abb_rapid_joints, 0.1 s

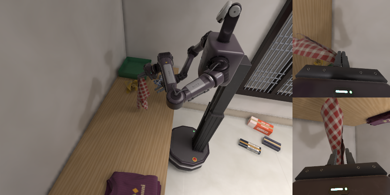R joints 21 44 -84 108 32 -8 34, 431 21 270, 72 66 -21, -68 73 0, 26. L joints 69 42 -64 121 -85 -59 62, 560 124 476, 82 -1 -58, 58 0 82, 2. Torso joints 938. Base. Camera 347 992 1145, 13 -70 -70, -98 -20 2
T_ROB_R: MoveAbsJ [20.6,44.0,-84.4,108.5,31.7,-7.7,33.7], vmax, fine, tool0;
T_ROB_R: g_MoveTo 26.1;
T_ROB_L: MoveAbsJ [69.1,41.9,-64.0,120.6,-84.7,-59.4,61.5], vmax, fine, tool0;
T_ROB_L: g_MoveTo 2.0;
Set_torso [938.0];
Set_base [0.0,0.0,0.0];

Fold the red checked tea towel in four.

T_ROB_R: MoveAbsJ [19.2,39.6,-84.0,108.3,34.9,-10.7,30.4], vmax, fine, tool0;
T_ROB_L: g_MoveTo 0.0;
Set_base [0.1,0.0,0.0];
